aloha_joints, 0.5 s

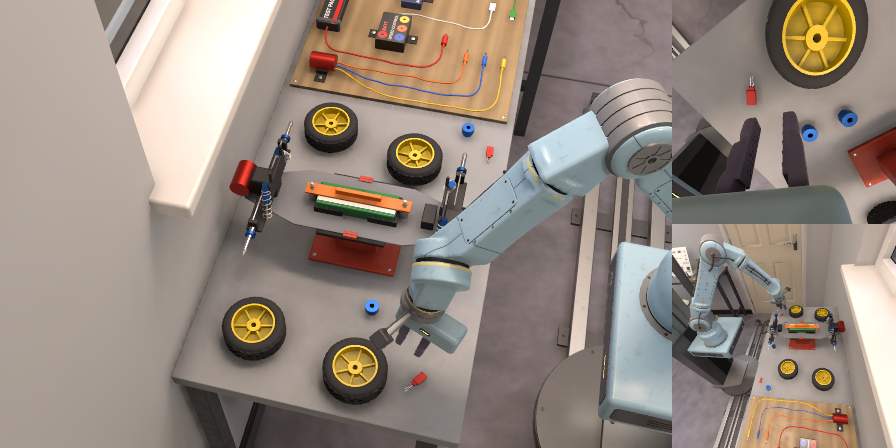R joints -19 31 5 113 1 25 120, 522 221 92, 19 19 -96, 93 -34 12, 24. Torso joints 494. Base. Camera 466 809 1301, 15 -53 -83, -97 -25 -2
[-0.339, 0.537, 0.094, 1.971, 0.009, 0.442, 2.096, 0.33, 0.494, 0.000, 0.000, 0.000]

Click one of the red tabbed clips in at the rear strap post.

[-0.369, 0.597, 0.098, 2.075, 0.262, 0.245, 2.336, 0.33, 0.494, 0.000, 0.000, 0.000]
